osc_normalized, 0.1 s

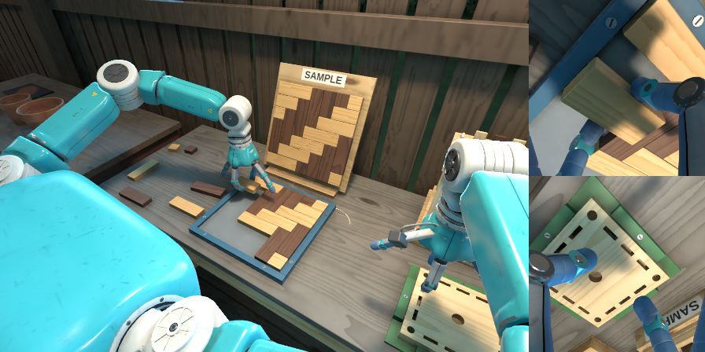R 392 -468 150, 0 1 -100, 100 8 0, 43, tips 0 -28 123, 93 0 112, 0 28 123, -94 0 110. L 488 19 54, 0 -8 -100, 100 5 0, 32, tips 0 23 123, 88 0 115, 0 -23 123, -88 0 115. Base. Camera -3 -446 588, 62 50 -60, 61 -79 -4

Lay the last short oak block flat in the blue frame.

[0.000, 0.000, 0.000, 0.000, 0.000, 0.000, 0.33, 0.000, 0.000, 0.000, 0.000, 0.000, 0.000, 0.000, 0.000, 0.000, 0.000, 0.000, 0.000, 0.001, 0.001, -0.003, 0.000, 0.000, 0.000, 0.72, 0.000, 0.000, 0.000, 0.000, 0.000, 0.000, 0.000, 0.000, 0.000, 0.000, 0.000, 0.000, 0.000, 0.000, 0.000]
